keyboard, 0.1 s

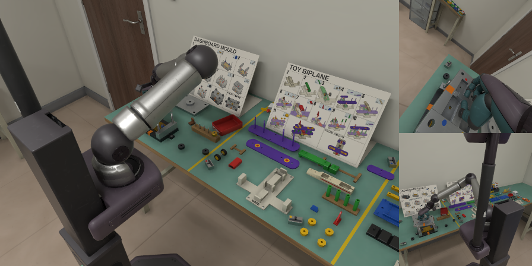R -282 810 1225, -2 100 3, -64 -4 76, 1, tips 18 34 107, 18 56 109, 6 44 63, -10 43 56, -22 42 51. Base. Camera 941, -5 63 78, 100 8 0

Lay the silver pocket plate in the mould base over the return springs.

> s1 x1
